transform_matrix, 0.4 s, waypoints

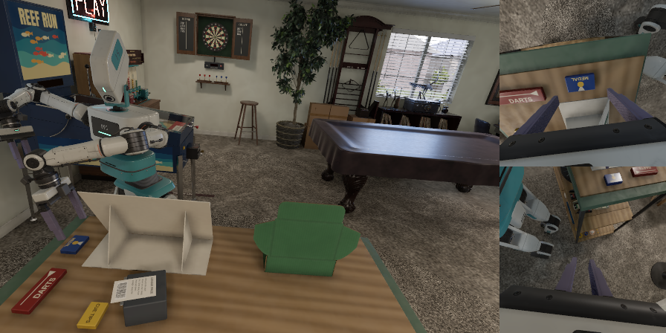R 409 -194 1000, 3 38 -93, 99 8 6, 30. L 489 270 918, -14 24 -96, -86 -51 0, 120. Base. Camera 921 1194 1548, -82 -43 -38, -50 86 9
right matrix: -0.096 0.995 0.031 0.409 0.924 0.078 0.375 -0.194 0.371 0.064 -0.926 1.000; gripper: 0.030
left matrix: 0.485 -0.863 -0.140 0.489 -0.829 -0.505 0.240 0.270 -0.277 0.000 -0.961 0.918; gripper: 0.120
base: 0.000 0.000 0.000

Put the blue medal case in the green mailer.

right matrix: -0.096 0.995 0.031 0.409 0.923 0.077 0.376 -0.194 0.372 0.064 -0.926 1.000
left matrix: 0.469 -0.874 -0.131 0.490 -0.840 -0.487 0.241 0.273 -0.275 -0.003 -0.962 0.848
